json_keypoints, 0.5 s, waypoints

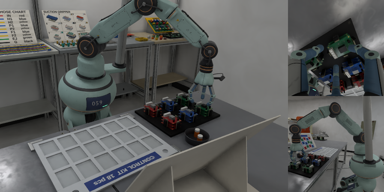R 434 366 61, 1 1 -100, 55 -84 0, 73, tips 0 -45 147, 39 23 147, -39 22 147. Base. Camera 1119 -484 528, -74 54 -40, 57 82 5
{"arm": {"points": [433.8, 365.4, 180.7, 408.9, 405.3, 60.8, 460.0, 327.3, 60.6], "thumb": [0.0, -44.6, 146.7], "index": [38.5, 22.5, 146.7], "middle": [-38.5, 22.5, 146.7]}, "base": [0.0, 0.0, 0.000]}

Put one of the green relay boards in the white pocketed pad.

{"arm": {"points": [434.0, 365.1, 167.6, 409.4, 404.9, 47.7, 460.3, 327.0, 47.5], "thumb": [0.0, -44.5, 146.8], "index": [38.3, 22.7, 146.9], "middle": [-38.3, 22.7, 146.9]}, "base": [0.0, 0.1, 0.000]}
